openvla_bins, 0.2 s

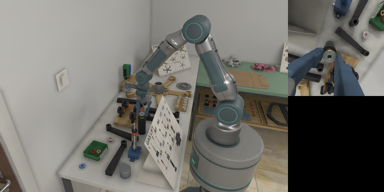R -31 101 1295, -13 84 53, -98 -20 7, 36. Base. Camera 908, 1 -86 -52

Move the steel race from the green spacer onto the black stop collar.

125 110 100 128 128 128 86 128 128 128
